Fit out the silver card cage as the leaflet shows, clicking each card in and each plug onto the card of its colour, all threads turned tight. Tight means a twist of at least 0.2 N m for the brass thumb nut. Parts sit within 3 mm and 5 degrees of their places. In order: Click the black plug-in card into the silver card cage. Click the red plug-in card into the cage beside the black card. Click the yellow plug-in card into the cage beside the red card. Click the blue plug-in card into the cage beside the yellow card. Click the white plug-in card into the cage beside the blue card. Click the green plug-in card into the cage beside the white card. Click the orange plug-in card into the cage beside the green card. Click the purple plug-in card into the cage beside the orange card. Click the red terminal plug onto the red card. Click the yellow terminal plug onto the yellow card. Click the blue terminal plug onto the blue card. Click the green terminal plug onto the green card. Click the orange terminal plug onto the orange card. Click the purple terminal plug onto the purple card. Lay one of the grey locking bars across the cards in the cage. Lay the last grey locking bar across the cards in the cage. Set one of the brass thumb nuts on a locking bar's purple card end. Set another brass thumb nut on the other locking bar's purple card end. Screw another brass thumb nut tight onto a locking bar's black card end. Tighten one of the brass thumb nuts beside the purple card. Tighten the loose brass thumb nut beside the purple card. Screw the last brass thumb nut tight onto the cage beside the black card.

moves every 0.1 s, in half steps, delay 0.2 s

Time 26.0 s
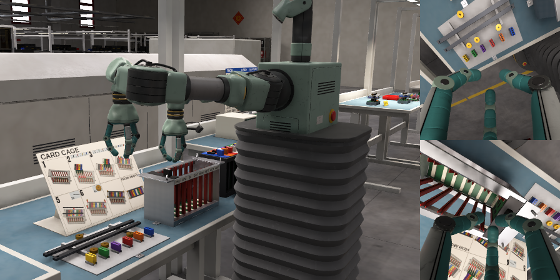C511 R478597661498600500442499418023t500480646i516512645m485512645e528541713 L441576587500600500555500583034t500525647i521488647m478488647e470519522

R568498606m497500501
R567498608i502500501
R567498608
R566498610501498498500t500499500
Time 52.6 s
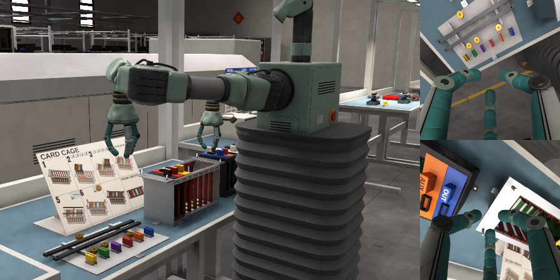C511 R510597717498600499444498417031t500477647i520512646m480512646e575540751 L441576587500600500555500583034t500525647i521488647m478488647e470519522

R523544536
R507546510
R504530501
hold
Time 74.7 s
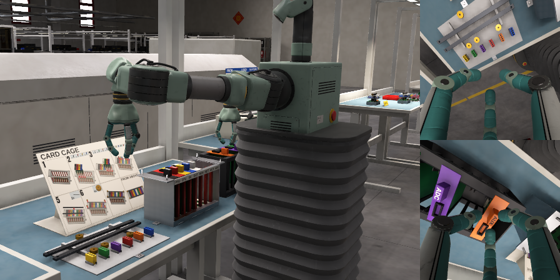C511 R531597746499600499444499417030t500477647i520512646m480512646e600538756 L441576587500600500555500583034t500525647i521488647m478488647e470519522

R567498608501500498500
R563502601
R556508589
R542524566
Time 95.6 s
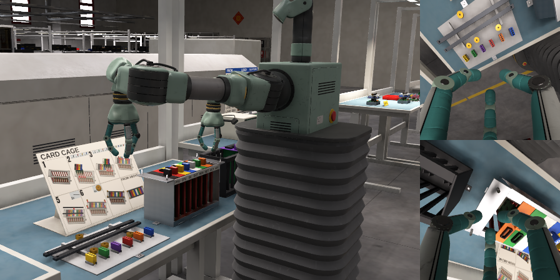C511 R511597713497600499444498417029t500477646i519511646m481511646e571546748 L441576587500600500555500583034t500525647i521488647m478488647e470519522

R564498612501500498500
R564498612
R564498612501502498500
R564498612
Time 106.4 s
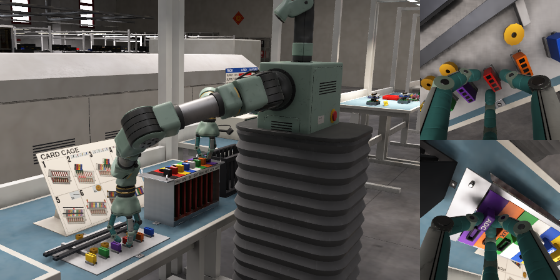C511 R502606695496600498444496417004t500482643i504504644m496504645e559554740 L442648589500600500557500582034t500525647i521488647m478488647e464548537

R505540497499496498500
R504538495499492498500t500538473m540475445
R504522495
R505508497
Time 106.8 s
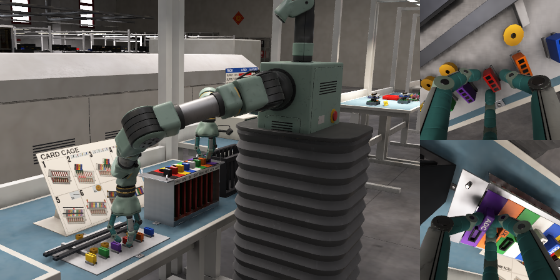C511 R502606695496600498442496419004t500481643i504504644m496504645e559555739 L442648589500600500557500582034t500525647i521488647m478488647e464548537

R505506497499498498500
R505506497
hold
hold
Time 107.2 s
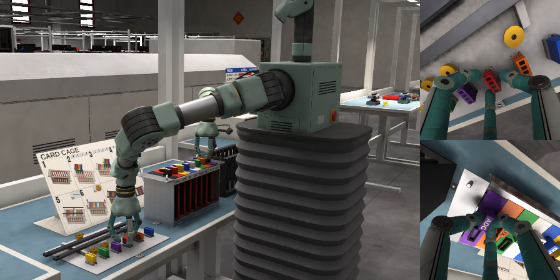C511 R502606695497600498443497418004t500481643i504504645m496504645e558554739 L441649590500600500557500582034t500525647i521488647m478488647e464548537

hold
Rt500531481i465478462m535478461
Rt500511495i486491490m515491490
Rt500499500i500500501m499500500
Rt500498500i501501500m499501500
Rt500498500i501501500m499501500
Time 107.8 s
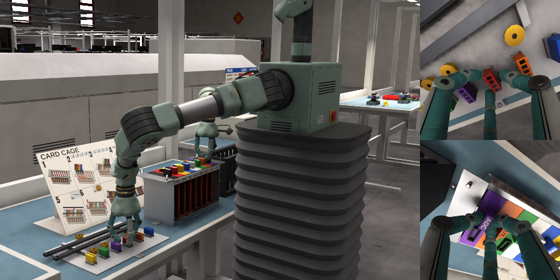C511 R502606695497600498444497418007t500479644i505505645m495505646e559554739 L441649589500600500557500582034t500525647i521488647m478488647e464548536

Ri501500499m500500499
hold
R504486499
R504472501t500501499
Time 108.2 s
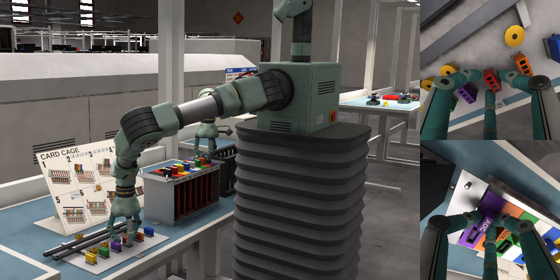C511 R502607694497600498444497417012t500477644i507506645m493506646e559555739 L441649590500600500557500582034t500525647i521488647m478488647e464548536

R507454504501500498500
R512446510504500495500
R510458509t500501500
Rt500499502i508504501m492504501
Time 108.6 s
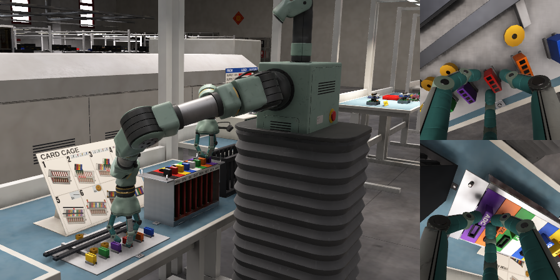C511 R503599695499600499444499417011t500478643i507506645m492506646e558550740 L441649590500600500557500582034t500525647i521488647m478488647e464548536

Ri509504501m491505501
R504498501t500501502i509504501m491504501
Rt500503502
hold
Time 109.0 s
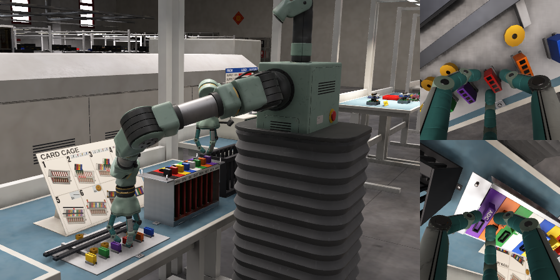C511 R503598696500600499444499417023t500478646i516509646m484510646e557548741 L441649590500600500557500582034t500525647i521488647m478488647e464548536

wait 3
R504498501t500499500
hold
hold
Rt500506500i496498500m504497500
Rt500506500
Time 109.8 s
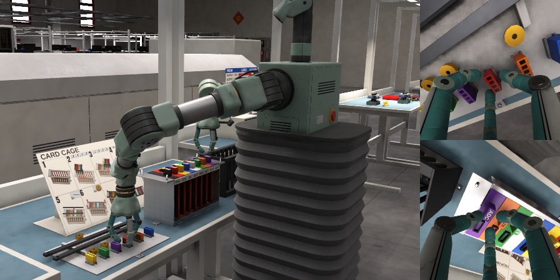C511 R504598696500600499444499417024t500479647i517510646m483510647e558548741 L441649590500600500557500582034t500525647i521488647m478488647e464548536

Rt500506500i496498500m504497500
Rt500506500i496498500m505497500
Rt500505500i496498500m505498500
Rt500506500i496497500m505498500
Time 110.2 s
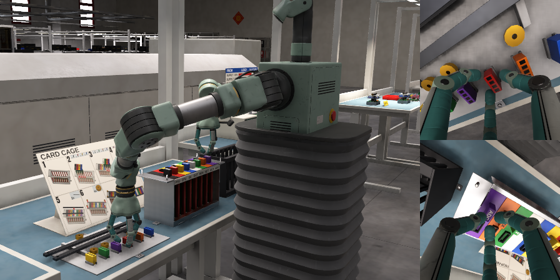C511 R504598696500600499444499417011t500487647i513508646m488507647e558548741 L441649590500600500557500582034t500525647i521488647m478488647e464548536

Rt500506500i496497500m505497500
Rt500506500i496497500m505497500
Ri496498500m505497500
Ri495497500m504497499
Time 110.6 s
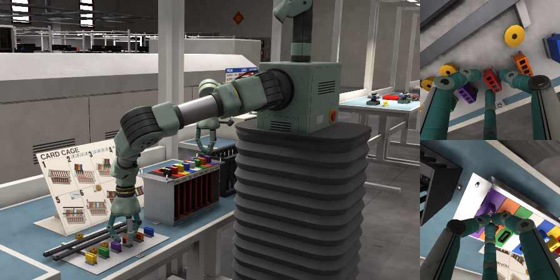C511 R504598696500600499444499417001t500493648i509505647m493505648e558548741 L441649590500600500557500582034t500525647i521488647m478488647e464548536

Rt500504498i498499499
Rt500506497i495497497m507496496
R502502501
R502510501i495497497m507495496
R504520501
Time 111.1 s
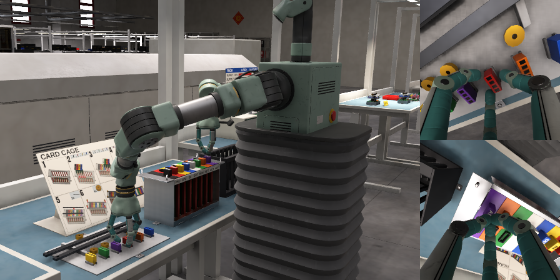C511 R503598696500600499444499417000t500494648i507505647m494505648e558548741 L441649590500600500557500582034t500525647i521488647m478488647e464548536

R507524504i495497497
R507524506
R507526504t500513493i486492491m515490490
R505530504t500528480i468481471m533479469
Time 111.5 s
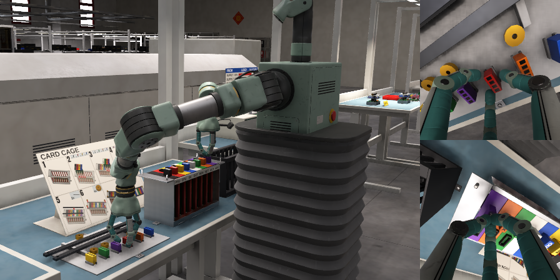C511 R504601696499600499444499417000t500494647i507505647m495505647e559550741 L442649589500600500557500582034t500525647i521488647m478488647e464548536

R505536504t500539464i457475446m543473444
R506538500t500540461i457474441m544472439
R505536495t500539462i457474442m543472440
R505526495t500538463i457475443m543472441
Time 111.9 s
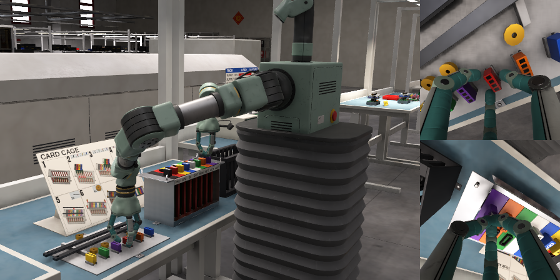C511 R503602696498600500444499417000t500497645i506504645m496505646e559550741 L442648589500600500557500582034t500525647i521488647m478488647e464548537

R507506496i457475444
R509492498
R509478498
R507474498t500538464
